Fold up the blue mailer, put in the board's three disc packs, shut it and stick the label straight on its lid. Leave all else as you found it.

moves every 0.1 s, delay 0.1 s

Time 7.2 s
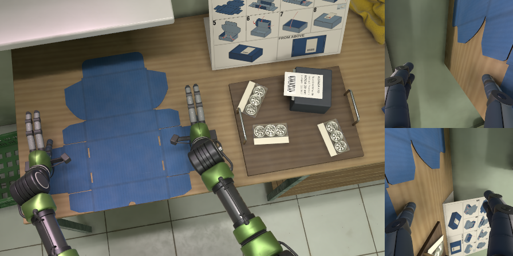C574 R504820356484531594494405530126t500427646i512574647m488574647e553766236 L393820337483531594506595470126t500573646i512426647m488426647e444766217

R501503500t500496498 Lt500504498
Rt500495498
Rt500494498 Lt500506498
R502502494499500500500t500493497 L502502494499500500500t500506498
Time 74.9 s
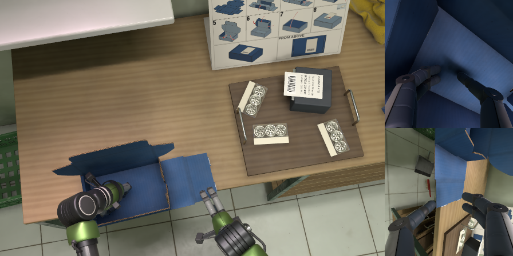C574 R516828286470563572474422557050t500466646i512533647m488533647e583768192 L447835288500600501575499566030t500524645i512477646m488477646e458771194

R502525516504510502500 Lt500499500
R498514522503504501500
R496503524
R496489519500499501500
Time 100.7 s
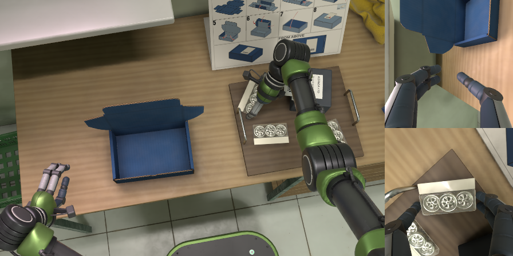C574 R553833366485598508542499591105t500436645i512557646m488560646e579751296 L420790299520555581502583444030t500524646i512477647m488477647e478771219

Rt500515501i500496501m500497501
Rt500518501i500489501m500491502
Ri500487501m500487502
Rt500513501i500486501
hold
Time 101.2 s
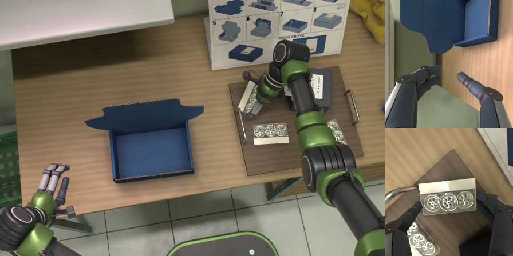C574 R553833366485598508542499591101t500441646i512558647m488559646e579751296 L420790299520555581502583444030t500524646i512477647m488477647e478771219

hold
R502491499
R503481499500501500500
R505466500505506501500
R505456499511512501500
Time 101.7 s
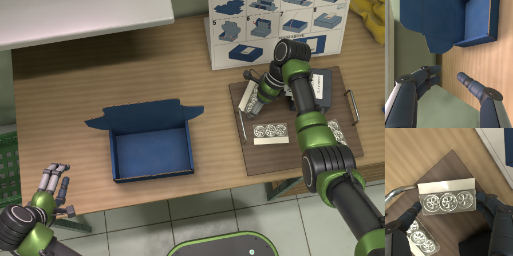C574 R553831366485598508542499591101t500440645i512558647m488558647e580752295 L420790299520555581502583444030t500524646i512477647m488477647e478771219

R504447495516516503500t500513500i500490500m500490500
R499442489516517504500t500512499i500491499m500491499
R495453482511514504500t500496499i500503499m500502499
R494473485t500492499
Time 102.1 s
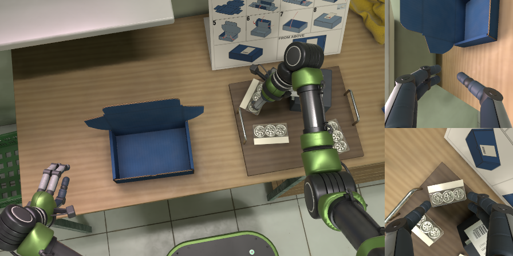C574 R554814366485595526556487582066t500459646i512541647m488543647e582761280 L420790299520555581502583444030t500524646i512477647m488477647e478771219

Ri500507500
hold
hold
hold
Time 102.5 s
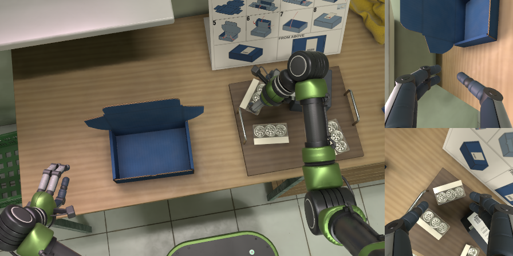C574 R553807362485594531562485577079t500451645i512547647m488547647e582764274 L420790299520555581502583444030t500524646i512477647m488477647e478771219

hold
R502503502499500498500t500494500i500506500m500506500
R503507506498500496500t500486500i500514500m500514500
R503510509496500494500t500483501i500517500m500517500
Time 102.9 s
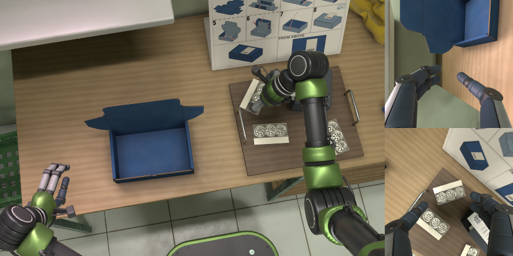C574 R553808362485594531562485577082t500450645i512549647m488549647e582764274 L420790299520555581502583444030t500524646i512477647m488477647e478771219

R503511510495501493500t500486500i500515499m500515499
R503511510493502493500t500491499m500509499
R503510509492503492500t500496500i500504500
R503506506t500498500
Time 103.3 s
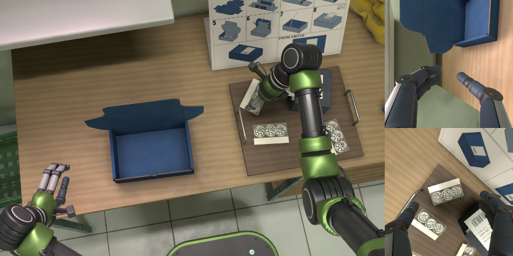C574 R554812366493597525561484577118t500432646i512567646m488567647e581761280 L420790299520555581502583444030t500524646i512477647m488477647e478771219

R502503502497502497500
hold
hold
hold
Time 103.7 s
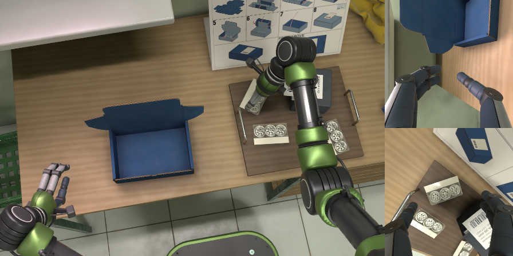C574 R555814368498598520563486577122t500430646i512569647m488568646e580759284 L420790299520555581502583444030t500524646i512477647m488477647e478771219

R500514500495494500500
R500529501490488500500
R500538502486484500500
R501537502486484500500
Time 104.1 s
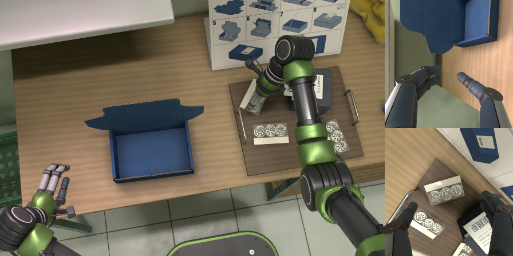C574 R555818368498599515558489581122t500430646i512569647m488568646e579756288 L420790298520555581502583444030t500524646i512477647m488477647e478771219

R501532500491489500500
R501526498
R501519496
R500511497500500500500
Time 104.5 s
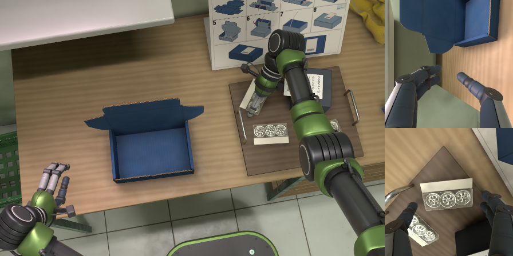C574 R555830368497600502546500589122t500430646i512569647m488568646e577746302 L420790299520555581502583444030t500524646i512477647m488477647e478771219

R500506498
hold
hold
R501499499
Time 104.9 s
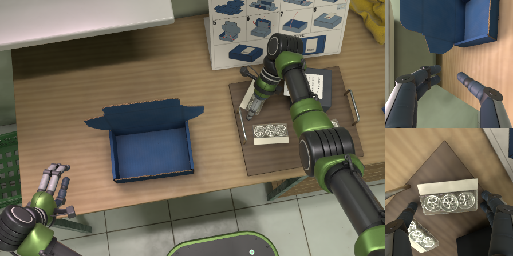C574 R555834368497600501546500589122t500430646i512569647m488568646e577744304 L420790299520555581502583444030t500524646i512477647m488477647e478771219

R501499499
Rt500504500i500496500m500495500
Rt500512500i500489500m500487500
Rt500512500i500489500m500487500
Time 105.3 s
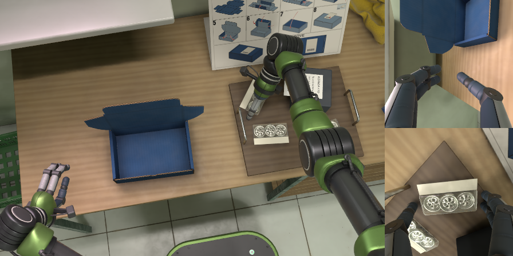C574 R555834368497600502546500589120t500431646i512568647m488568646e577744304 L420790299520555581502583444030t500524646i512477647m488477647e478771219

Rt500511500i500489500m500487501
Rt500499500i500501500m500498501
Rt500506501i500496501m500493501
Rt500514502i500491502m500488502
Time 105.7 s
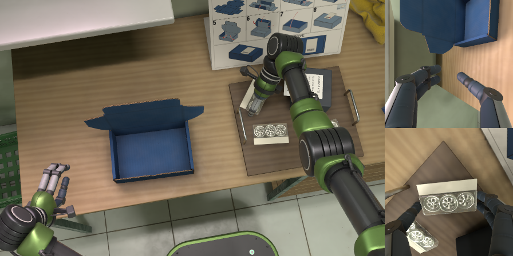C574 R555833368497600502546500589104t500439645i512560647m488560646e577744304 L420790299520555581502583444030t500524646i512477647m488477647e478771219

Rt500519502i500486502m500484502
hold
Rt500517501i500485501m500482501
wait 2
R500490499
R500479499500501500500
R500467499504506500500
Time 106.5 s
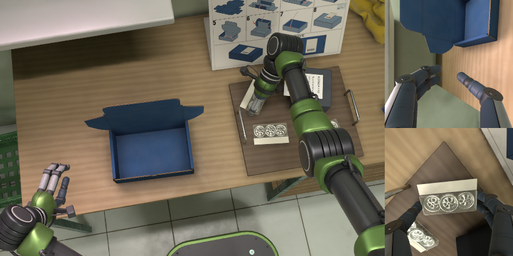C574 R555832368497600502546500589101t500441646i512559647m488559646e577744303 L420790299520555581502583444030t500524646i512477647m488477647e478771219

R501462497509512499500
R501459496512516500500
R499453491515517502500
R496448485517517505500
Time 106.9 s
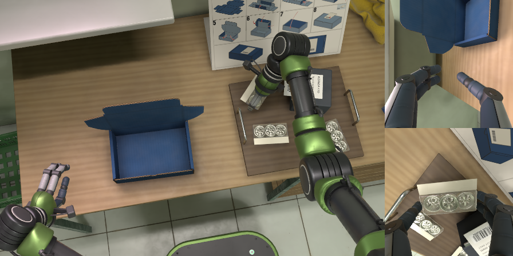C574 R555819368498599512557491581100t500441646i512559647m488559646e578754292 L420790299520555581502583444030t500524646i512477647m488477647e478771219

R489455470513515506500
R482468455506514507500
R476483444498511506500
R474491440494510505500
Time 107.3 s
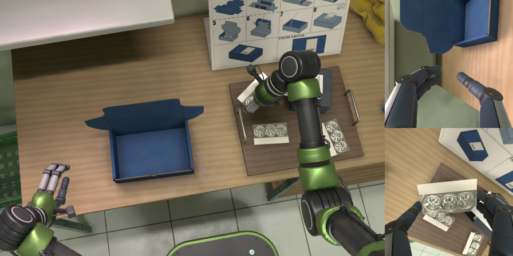C574 R550805357495596526572485568100t500441646i512559647m488559646e581764273 L420790299520555581502583444030t500524646i512477647m488477647e478771219

R474495439491508504500
R474496440490507503500
R470496443488506500500
R463497448487505498500
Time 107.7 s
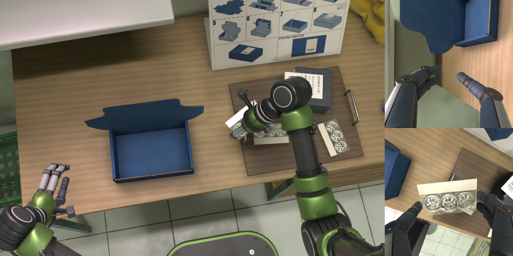C574 R541803336494598517579495561100t500441646i512559647m488559646e581769258 L420790299520555581502583444030t500524646i512477647m488477647e478771219

R453500460489507498500
R444503475493511500500
R437504488497515501500
R434505495500516501500
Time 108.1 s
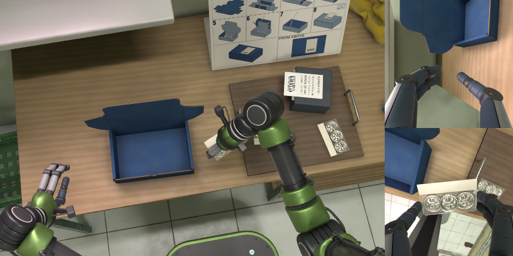C574 R525803322497600506585499553100t500441646i512559647m488559646e579770254 L420790299520555581502583444030t500524646i512477647m488477647e478771219

R434505497501517501500
R434505498502517501500
R434505498502517502500
R433505499502517502500
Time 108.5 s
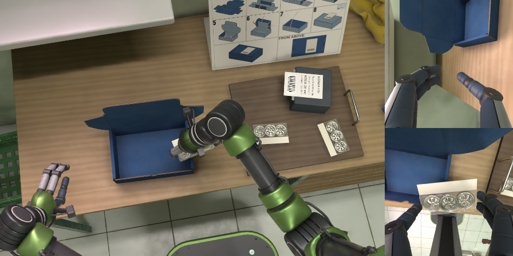C574 R502805321499600507594499535100t500441646i512559647m488559646e573768257 L420790299520555581502583444030t500524646i512477647m488477647e478771219

R433505499501517502500
R435505499501517501500
R452503499502513501500
R474501499
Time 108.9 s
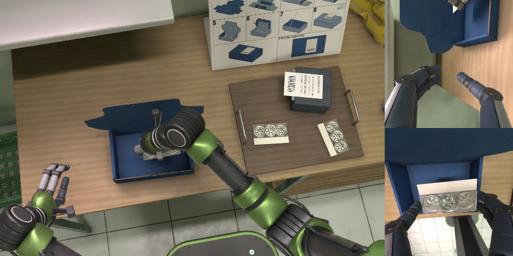C574 R479808320500600507599499515100t500441646i512559647m488559646e562765261 L420790299520555581502583444030t500524646i512477647m488477647e478771219

hold
hold
hold
R501499500500500501500
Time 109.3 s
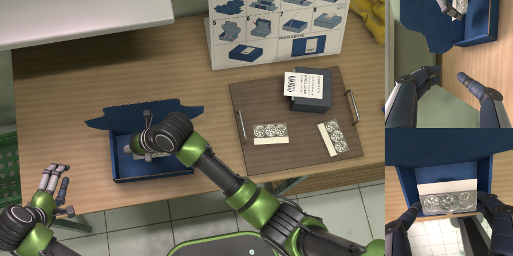C574 R474808320499600509599500512100t500441646i512559647m488559646e558763262 L420790299520555581502583444030t500524646i512477647m488477647e478771219

hold
R501505500
R501519500
R502533499500499500500
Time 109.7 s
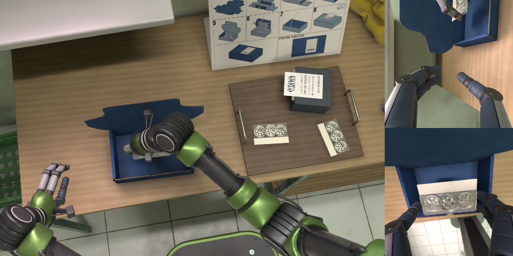C574 R474809320499600509599500512100t500441646i512559647m488559646e558764262 L420790299520555581502583444030t500524646i512477647m488477647e478771219

R502541499
R502542499
R501541499
R501537499
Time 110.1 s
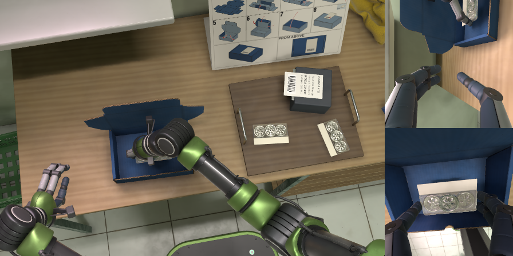C574 R475823320499600508599500512100t500441646i512559647m488559646e559764262 L420790299520555581502583444030t500524646i512477647m488477647e478771219

R501529499
R501520499
R501514499
R501510499
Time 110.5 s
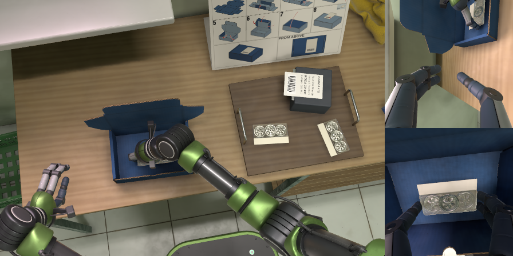C574 R474833320499600509599500512100t500441646i512559647m488559646e558763263 L420790299520555581502583444030t500524646i512477647m488477647e478771219

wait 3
Rt500515501i500488501m500487501
Rt500506501i500495501m500494501
Rt500499500i500501500m500501500
Rt500498500i500502500m500502500
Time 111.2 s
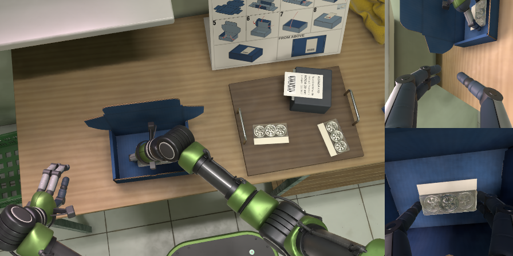C574 R474835320499600509599500512102t500440646i512559647m488559646e558763263 L420790299520555581502583444030t500524646i512477647m488477647e478771219

Rt500497500i500503500m500503500
Rt500497500i500504500m500504500
Rt500492500i500508500m500509500
Rm500507500
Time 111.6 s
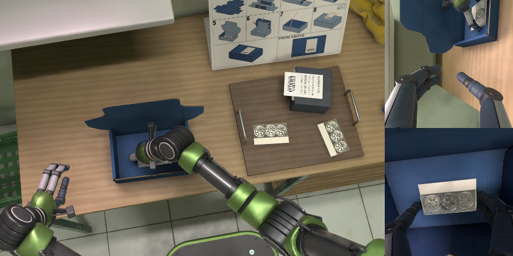C574 R474835320499600509599500512110t500436646i512563647m488563646e558763263 L420790299520555581502583444030t500524646i512477647m488477647e478771219

hold
hold
R501498499
R501481499
R501460499
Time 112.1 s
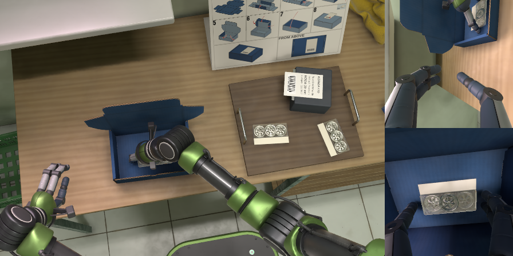C574 R474835320499600509599500512122t500430645i512569647m488569646e558763263 L420790299520555581502583444030t500524646i512477647m488477647e478771219

R501442500
R502435500
R513439500
R526446500
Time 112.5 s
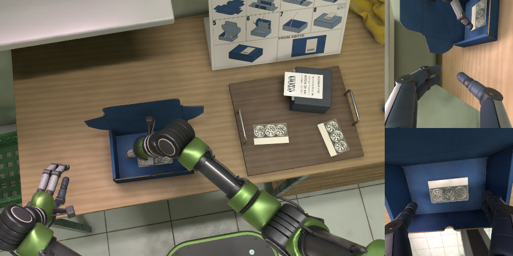C574 R475819320498600509599501512122t500430646i512569647m488569646e559764262 L420790299520555581502583444030t500524646i512477647m488477647e478771219

R544463501499500499500
R557479501498501499500
R565492501
R568497501498501499500
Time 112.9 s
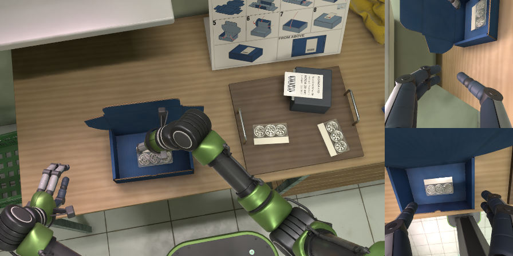C574 R487804321499600508599500512122t500430646i512569647m488569646e566766259 L420790299520555581502583444030t500524646i512477647m488477647e478771219

R569498501498501499500
R569498502498501499500
R568499502498501499500
R568499503498501500500
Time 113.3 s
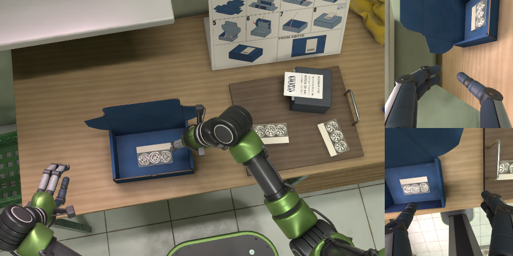C574 R510803322499600506599500511122t500430646i512569647m488569646e577770252 L420790299520555581502583444030t500524646i512477647m488477647e478771219

R568500507498501500500
R567500512498501499500
R564501520498501499500
R562502526498501499500
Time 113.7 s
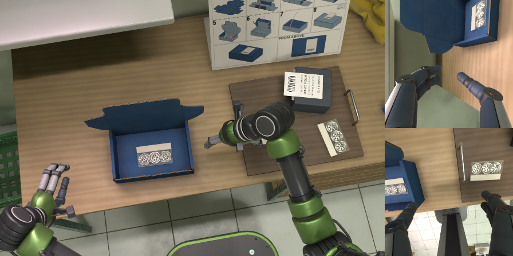C574 R534802324499600504600501510122t500430646i512569647m488569646e583771247 L420790299520555581502583444030t500524646i512477647m488477647e478771219

R560504532498501499500
R558506534498501499500
R550517530
R539530524499501499500
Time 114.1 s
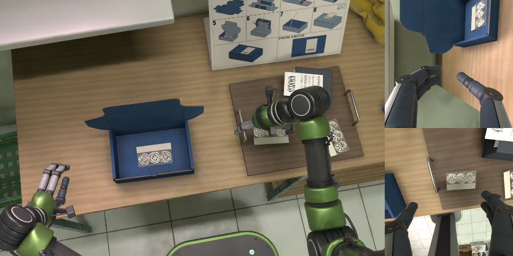C574 R554803335499600501600501509122t500430646i512569647m488569646e585770253 L420790299520555581502583444030t500524646i512477647m488477647e478771219

R524529514499501499500
R512518506
hold
hold
